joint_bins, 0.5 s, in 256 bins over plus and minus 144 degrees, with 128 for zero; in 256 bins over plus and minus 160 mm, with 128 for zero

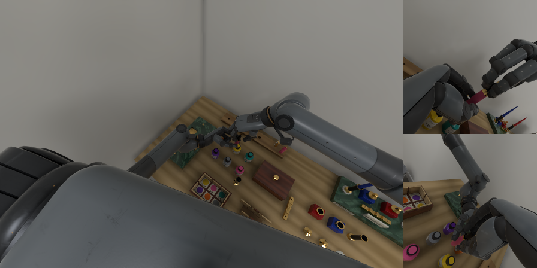R joints 43 53 -59 121 81 -58 -31, 436 -22 198, 1 -1 -100, -11 99 -1, 19, tips 17 29 124, 25 64 124, 6 65 124, -13 40 66. L joints -7 17 -19 96 110 -45 -10, 440 -12 144, -18 -98 -1, -98 18 -1, 9, tips 17 -34 123, 25 -60 124, 6 -59 123, -14 -43 56. Torso joints 792. Base. Head 20 60. Camera 113 22 730, 47 17 -87, 34 -94 0

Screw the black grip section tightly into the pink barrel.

137 118 126 113 144 108 91 50 128 128 128 128 128 128 128 128 128 128 128 128 128 128 128 128 128 128 128 0 128 128 128 128 128 128 128 128 128 128 128 128 128 128 128 128 128 128
